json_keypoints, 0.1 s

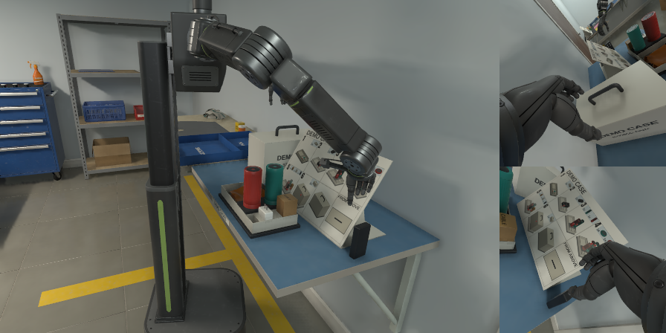R 466 -420 992, 6 13 -99, 54 83 15, 43, tips 13 12 104, 17 67 105, 4 67 106, -10 68 102, -23 70 91. L 384 326 1121, 11 -17 -98, -53 83 -20, 72, tips 13 3 104, 18 -81 105, 3 -81 105, -10 -82 102, -23 -82 89. Base. Camera 104 -1140 1357, 10 93 -36, 99 -10 3
{"right": {"points": [458.1, -436.5, 1111.1, 448.6, -446.4, 987.8, 482.6, -394.5, 997.0], "thumb": [12.6, 11.9, 104.4], "index": [17.4, 67.2, 105.3], "middle": [3.6, 67.2, 105.6], "ring": [-10.2, 67.9, 101.8], "little": [-23.3, 69.7, 91.4]}, "left": {"points": [371.3, 345.9, 1238.9, 359.9, 363.5, 1112.2, 408.1, 287.6, 1130.5], "thumb": [12.5, 2.9, 104.1], "index": [17.5, -81.5, 105.4], "middle": [3.3, -81.5, 105.2], "ring": [-10.5, -81.6, 102.1], "little": [-23.2, -82.1, 88.9]}, "base": [0.0, 0.0, 0.000]}

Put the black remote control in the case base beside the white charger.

{"right": {"points": [465.5, -440.6, 1104.6, 451.6, -445.2, 981.4, 496.0, -401.6, 990.9], "thumb": [12.7, 11.9, 104.5], "index": [17.4, 67.6, 105.4], "middle": [3.6, 66.8, 105.1], "ring": [-10.2, 68.6, 101.8], "little": [-23.4, 70.0, 92.2]}, "left": {"points": [371.5, 346.1, 1238.8, 359.9, 363.7, 1112.1, 408.3, 287.6, 1130.5], "thumb": [12.6, 3.0, 104.1], "index": [17.5, -81.3, 105.4], "middle": [3.6, -81.5, 105.2], "ring": [-10.4, -81.8, 102.1], "little": [-22.9, -82.3, 88.9]}}
